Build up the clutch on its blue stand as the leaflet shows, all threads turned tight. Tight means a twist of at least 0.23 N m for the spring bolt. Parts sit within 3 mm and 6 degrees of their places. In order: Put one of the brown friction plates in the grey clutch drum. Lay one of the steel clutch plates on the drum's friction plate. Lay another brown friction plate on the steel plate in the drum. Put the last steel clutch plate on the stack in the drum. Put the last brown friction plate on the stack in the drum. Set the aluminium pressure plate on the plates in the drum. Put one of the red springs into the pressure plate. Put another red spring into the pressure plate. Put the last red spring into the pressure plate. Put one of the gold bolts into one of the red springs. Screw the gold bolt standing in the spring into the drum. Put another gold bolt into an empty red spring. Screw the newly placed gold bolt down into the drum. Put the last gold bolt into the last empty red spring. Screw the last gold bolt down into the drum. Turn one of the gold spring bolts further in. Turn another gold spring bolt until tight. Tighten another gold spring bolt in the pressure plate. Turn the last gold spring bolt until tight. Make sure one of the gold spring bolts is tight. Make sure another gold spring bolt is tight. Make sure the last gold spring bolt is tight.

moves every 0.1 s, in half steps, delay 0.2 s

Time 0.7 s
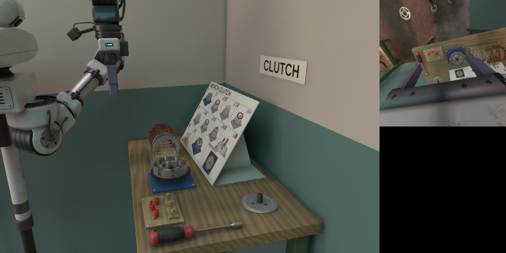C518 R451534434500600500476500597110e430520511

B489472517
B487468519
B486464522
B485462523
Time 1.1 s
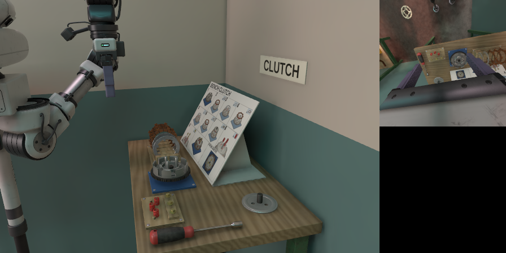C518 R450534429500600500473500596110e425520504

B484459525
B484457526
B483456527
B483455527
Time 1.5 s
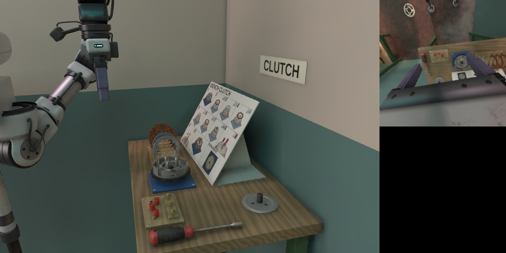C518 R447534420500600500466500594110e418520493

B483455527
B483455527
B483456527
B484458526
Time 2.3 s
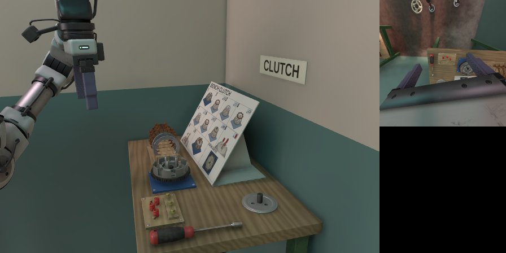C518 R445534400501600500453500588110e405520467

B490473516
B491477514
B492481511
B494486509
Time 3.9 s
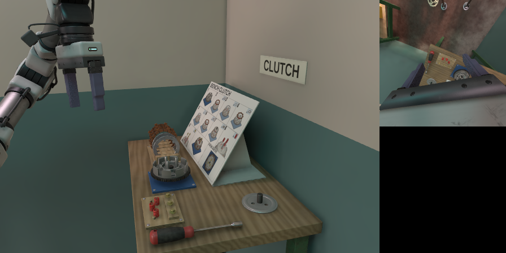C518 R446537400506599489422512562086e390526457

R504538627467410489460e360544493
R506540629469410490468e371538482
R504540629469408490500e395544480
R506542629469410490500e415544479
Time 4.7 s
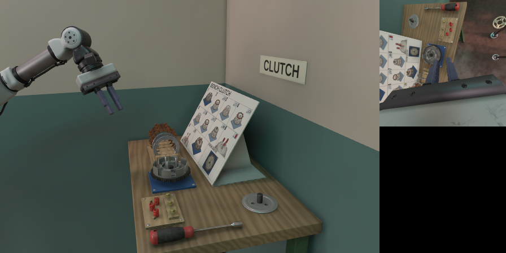C518 R448553454549585479429525434018e343548456

R514554631473418484500
R516556632475418482500
R520560630477422482500
R527564620481434484500
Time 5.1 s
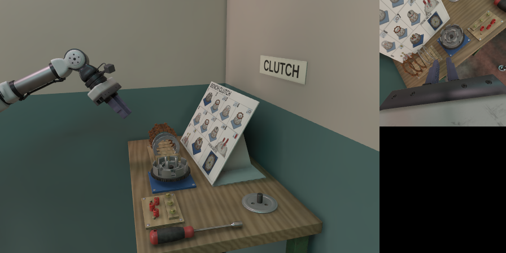C518 R450564482565576498483512402018e335555452

R539568597489460489500
R547568572496484496500
R545556542
R539540515
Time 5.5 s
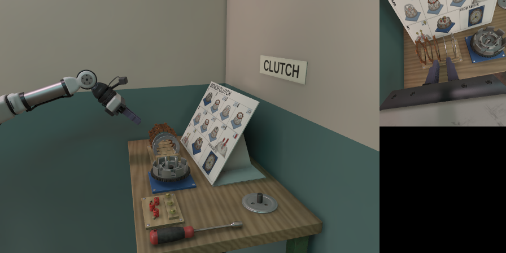C518 R455578505569570515522499403018e336560454

R526520502
hold
hold
hold
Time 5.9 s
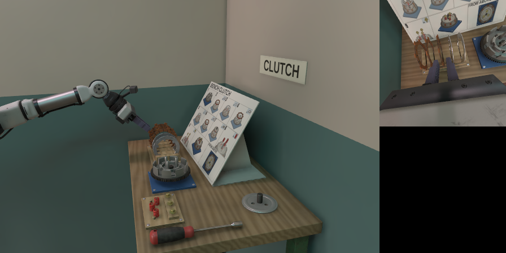C518 R462585509569570516523500403018e342563458

R504506506
R507512513502502500500
R505512510
hold
hold
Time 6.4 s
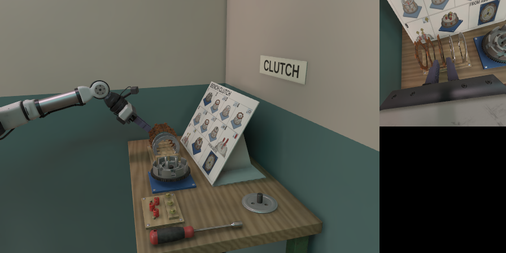C518 R462586510569570516522500402018e343564458

hold
R514512503
R526524506
R528526504
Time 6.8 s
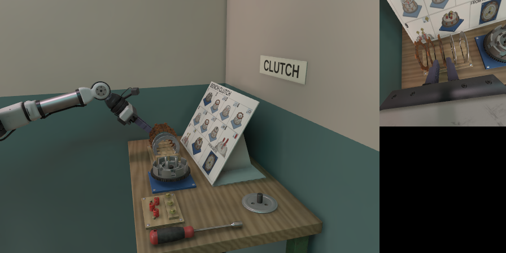C518 R463587511569570516522501402018e344564458

R520520506500500500482
R510512503
hold
R500500500
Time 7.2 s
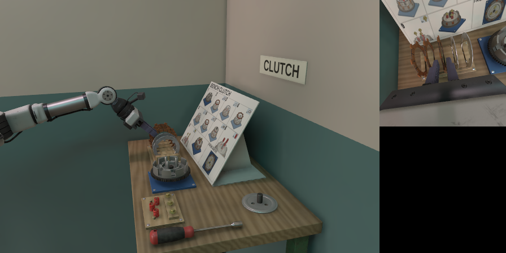C518 R467592512569570516522500402018e348566460

hold
hold
R500492500
R500456500
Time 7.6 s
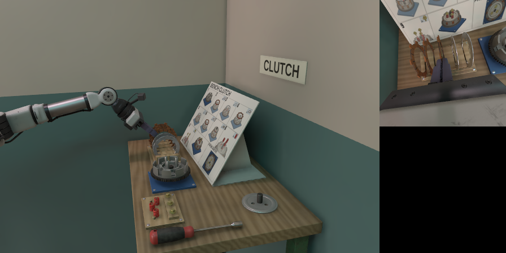C518 R468592512569570516522501402002e348566460

R500416498500498500500
R501392492494496500500
R502392480486494497500
R505416456469490490500
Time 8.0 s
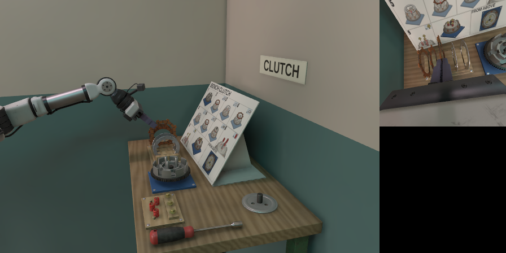C518 R468581512569570516523500403002e349562461

R509448433451482484500
R511488417437478481500
R513516407429476478500
R514532403425474478500
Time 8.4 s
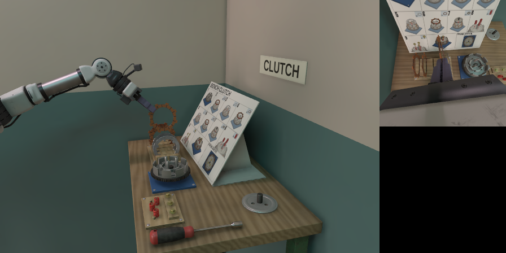C518 R469566503573568507529478407002e349555460

R514534399423472478500
R512532401425472478500
R511532407427474478500e458550477
R511546417433476479500
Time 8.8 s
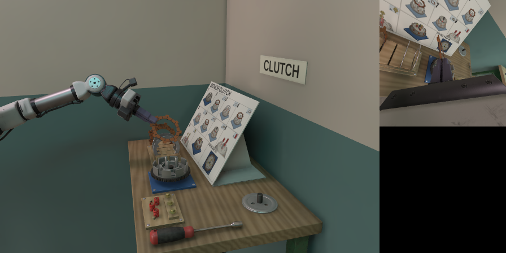C518 R472571483583554489537431438002e342565457

R510560429443480482500
R506566450461486489500
R502560474478492494500
R501538490
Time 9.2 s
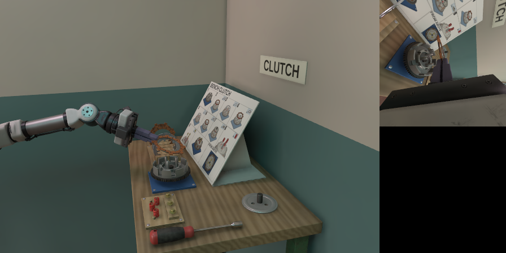C518 R474582464593532484530405488002e333576452

R500514496498500500500
R500502500
hold
hold
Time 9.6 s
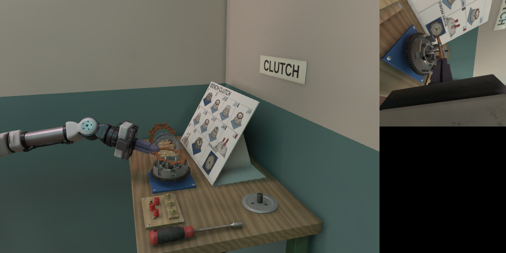C518 R475589462594530484529404495002e331582450

hold
R499508508
R501518512502500498500
R501520510
R500518504
R500518500
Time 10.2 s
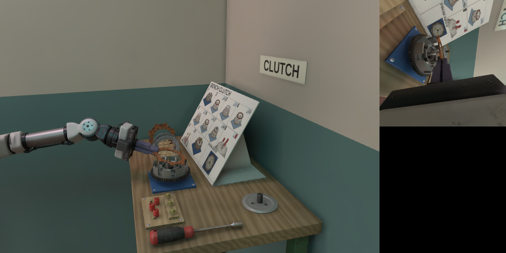C518 R475591463594529484529404495002e332584450

R500520500
R500520500
R500516500500500500510
hold
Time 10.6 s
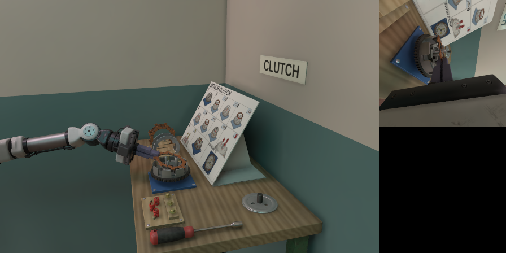C518 R475595464594529484529404494002e332586449

R502498500
hold
hold
hold
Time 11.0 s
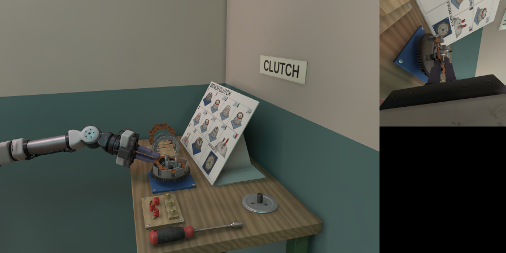C518 R475596464594529484528404494011e332588449

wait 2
R484494503
R467488507502502502506
R465482513511508507500
R472476520525516514500
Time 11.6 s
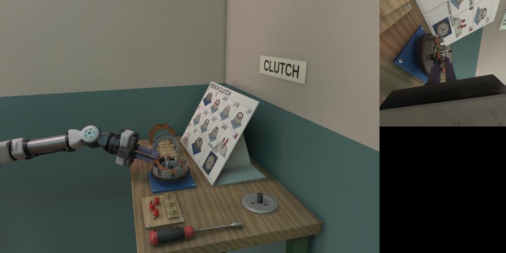C518 R474596464594529484529404494012e331587449

R480470530542526525500
R485464539553534534500
R491462543559538537500
R492464546561540537500
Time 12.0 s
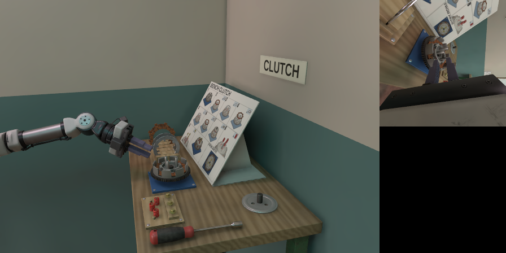C518 R467591468589542480537411474018e331580450

R500472554565542539500
R509482563567542539500
R519494566563540537500
R523502564557536535500
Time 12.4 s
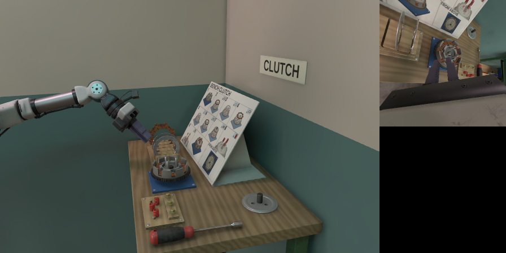C518 R466584478567573483543444429018e343559458

R521504560552530530500
R518504552544526526500
R512502531527516516500
hold
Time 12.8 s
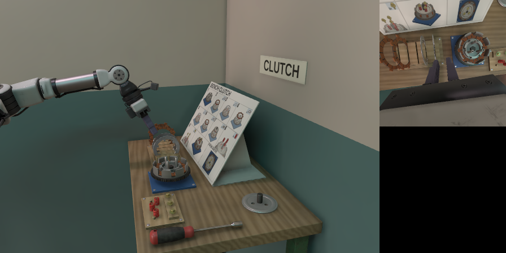C518 R470583490546589501530485406018e359544461

hold
hold
hold
R508522501
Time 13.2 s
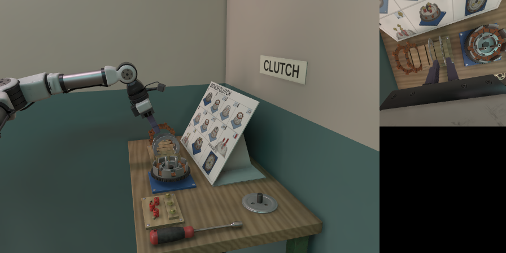C518 R472583495538592511522503402018e364541461

R514540501
R516544503498500500500
R512530503498500500482
R508516503
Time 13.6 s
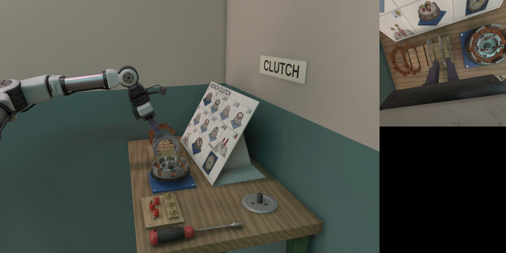C518 R473587495538592511522503402018e365543462

hold
hold
hold
hold
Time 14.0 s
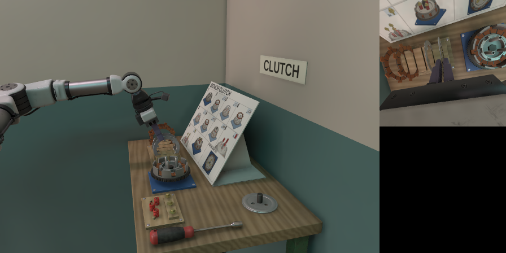C518 R475591496538592510522502402001e366545463

R500492500
R500456500
R500416498
R498392494496496496500
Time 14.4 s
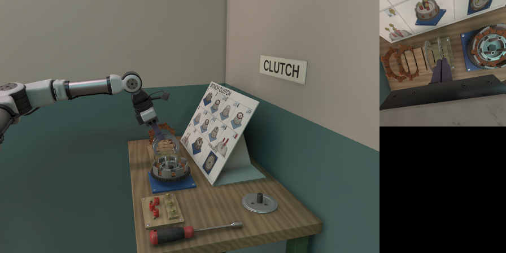C518 R475590496538592510522502402001e366545463

R499394488489492491500
R500418474475482484500
R501450460462472475500
R500490448452466468500
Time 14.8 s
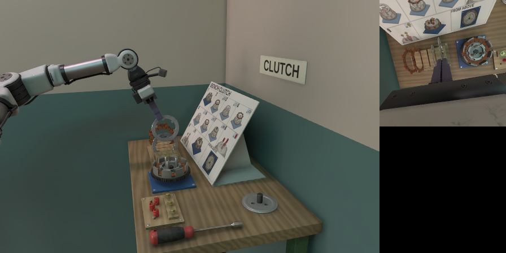C518 R475571494540591508525498403001e367537461

R498518444447462462500
R499534440443460459500
R499536438439458459500
R499536440439458459500
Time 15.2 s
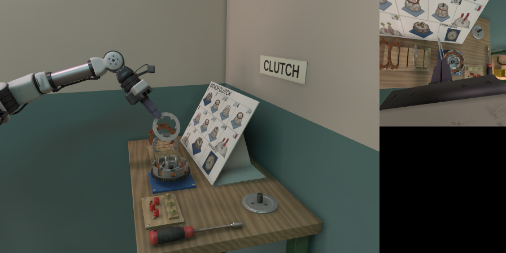C518 R475567484560580492541461417001e357544460

R498536444441460459500
R498544448445462462500
R498556452449464466500
R497572460456470470500
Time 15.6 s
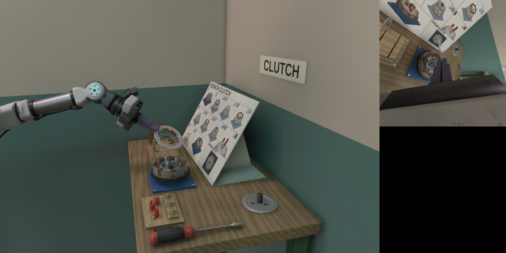C518 R475574472584553485542420457001e340563457

R498576470466478475500
R499552484481488486500
R498520494492496495500
hold
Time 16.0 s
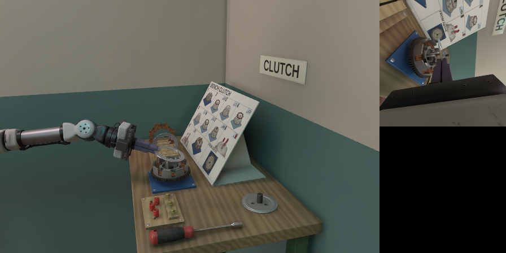C518 R474590463596527492527404496001e329578449

hold
hold
hold
R502504502
R504508502502500500500
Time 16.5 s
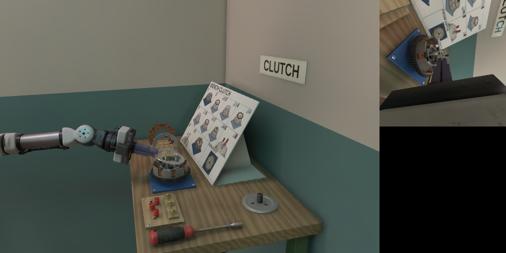C518 R474591463596526493526403498001e328580448

R504512500
R502514500
R500516500
R500518500
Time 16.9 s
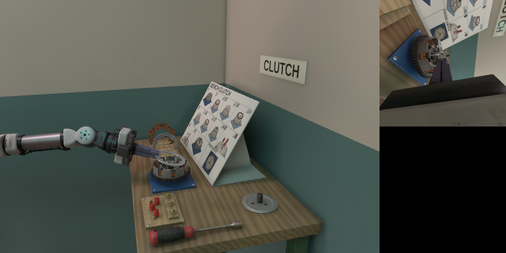C518 R474593463596526493526404497001e329581449

R500516500
R500514500500500500511
R502506500
R502498500
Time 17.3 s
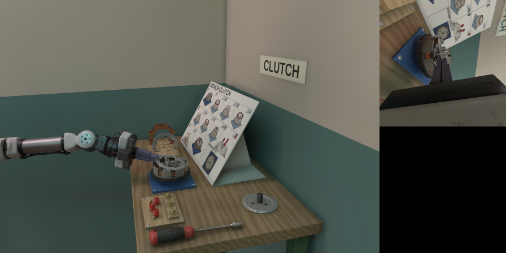C518 R474596463596526493526404497001e329583448

hold
hold
hold
hold
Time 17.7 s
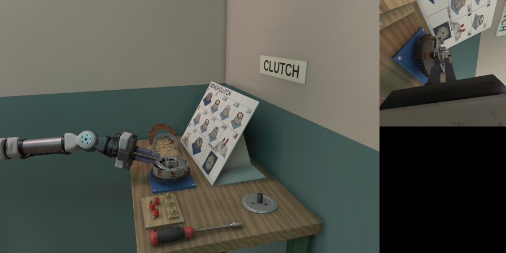C518 R475596463596526493526404497011e329583448

hold
R484496503
R467490505502502500507
R458482521514506505500
R459476539529512510500
R465472561549520518500
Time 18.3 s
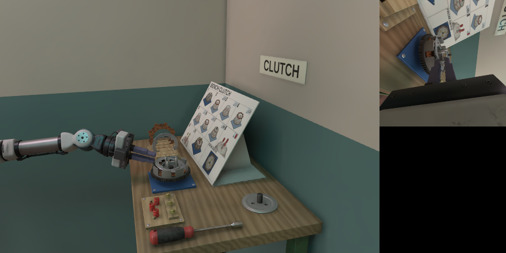C518 R472596463596526492526404496012e327585446

R470466580562526525500
R471464590570528528500
R472466596574530528500
R480478605574530528500
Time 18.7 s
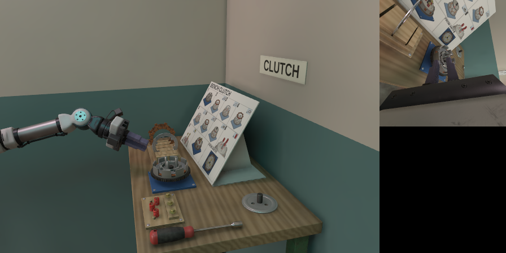C518 R463589478590544491536418456018e327582447

R489488612572530526500
R497500612568528525500
R502508606562524523500
R504510597557522520500
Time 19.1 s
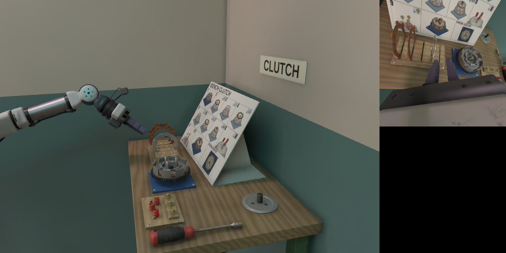C518 R459584500578563501534460415018e336571454

R504510583549518518500
R502506548529510510500
R501502518
R500500502502500500500
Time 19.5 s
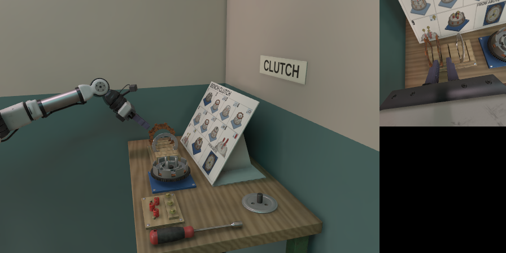C518 R460586518569570515522498403018e345565459

hold
R502504500
R516516503
R530530506
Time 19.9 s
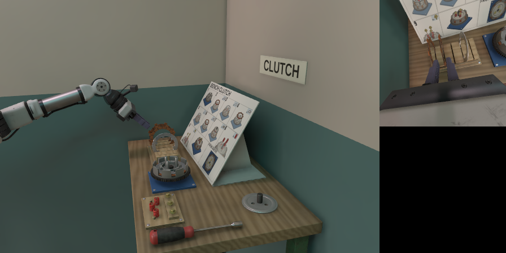C518 R460586519569570516522500402018e346565460

R532532506
R522526506502500500482
R512512503
R504504500
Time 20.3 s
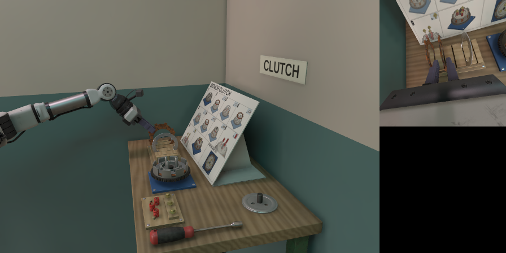C518 R465591520569570516522500402018e350567461

hold
hold
hold
R500492500
